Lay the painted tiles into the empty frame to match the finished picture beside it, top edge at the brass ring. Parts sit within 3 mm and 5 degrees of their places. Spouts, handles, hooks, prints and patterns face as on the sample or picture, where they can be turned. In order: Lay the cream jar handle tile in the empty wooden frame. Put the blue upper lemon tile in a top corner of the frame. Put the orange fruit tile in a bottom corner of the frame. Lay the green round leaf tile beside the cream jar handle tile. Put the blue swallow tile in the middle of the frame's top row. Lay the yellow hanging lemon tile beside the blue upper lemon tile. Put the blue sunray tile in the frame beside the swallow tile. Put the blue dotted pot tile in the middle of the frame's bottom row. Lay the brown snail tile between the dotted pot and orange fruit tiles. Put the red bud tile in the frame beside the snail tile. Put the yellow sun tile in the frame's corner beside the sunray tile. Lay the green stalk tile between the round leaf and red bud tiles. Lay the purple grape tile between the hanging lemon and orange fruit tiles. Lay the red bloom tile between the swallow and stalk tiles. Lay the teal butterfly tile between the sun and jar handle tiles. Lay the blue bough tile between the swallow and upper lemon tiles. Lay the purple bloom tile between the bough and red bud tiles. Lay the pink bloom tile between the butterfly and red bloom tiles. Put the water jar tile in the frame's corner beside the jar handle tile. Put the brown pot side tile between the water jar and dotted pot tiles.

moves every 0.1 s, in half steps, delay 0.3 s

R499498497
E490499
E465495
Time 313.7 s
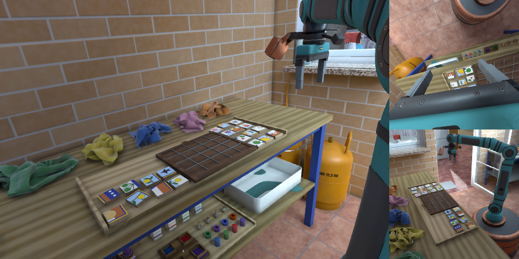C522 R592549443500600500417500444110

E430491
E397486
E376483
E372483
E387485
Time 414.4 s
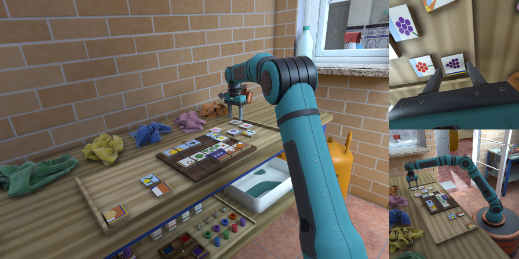C522 R543608539500600500434501575058

R500510497
hold
hold
hold
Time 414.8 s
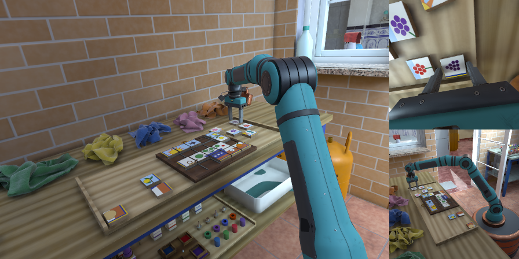C522 R543611539500600500434501575058

hold
R500498497502500501488
hold
hold
hold
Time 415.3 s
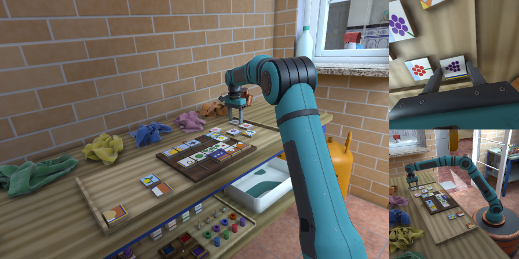C522 R543612539500600500434500575058

R500494497
R500476497500500500490
R498454496
R496440480
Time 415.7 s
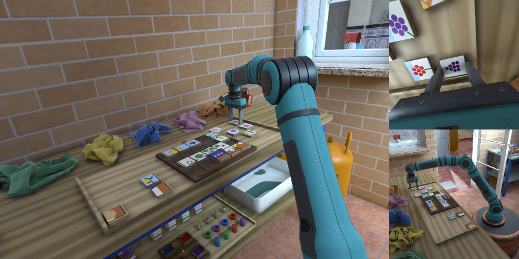C522 R543612539500600500434500575053

R490444460500502500500
R482458426
R476470400
R469484373
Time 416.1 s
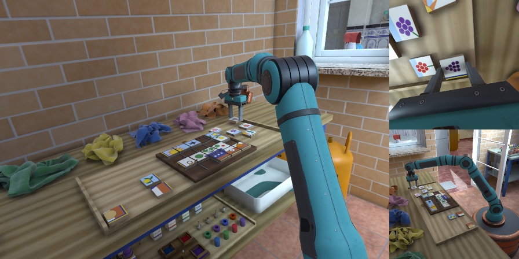C522 R543607539500600500434500575053

R466490358500502500500
R466494349
R466496348
R464496350498502499500
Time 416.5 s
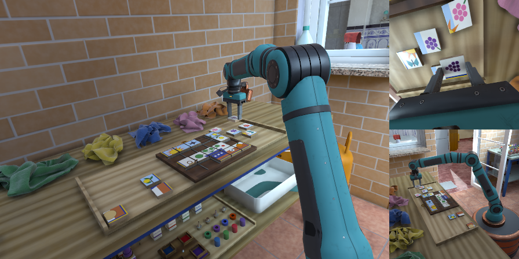C522 R539601523500600500435500576053

R467498352
R469502365
R475508383500502500500
R479514413
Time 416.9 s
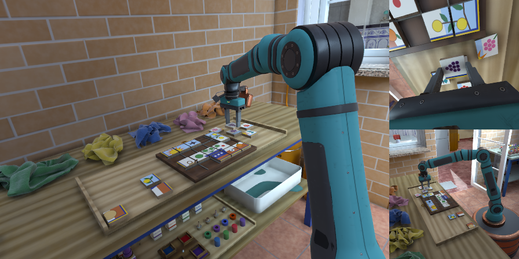C522 R534601501500600500436500577053

R484518438
R491512464
hold
hold
